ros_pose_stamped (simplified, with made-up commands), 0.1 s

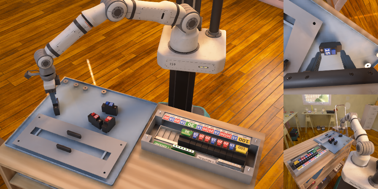R 478 -571 896, 0 0 -100, -92 -39 0, 52. Base. Camera 1563 72 2003, -72 -14 -68, -18 98 -2
pose: {position: {x: 0.4783, y: -0.5710, z: 0.8956}, orientation: {x: -0.834, y: 0.552, z: 0.002, w: 0.001}}
gripper: {position: 0.0522}
base: {forward: 0.0000, left: 0.0000, turn_left: 0.000}

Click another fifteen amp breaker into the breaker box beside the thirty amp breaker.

pose: {position: {x: 0.4787, y: -0.5708, z: 0.8924}, orientation: {x: -0.834, y: 0.552, z: 0.002, w: 0.001}}
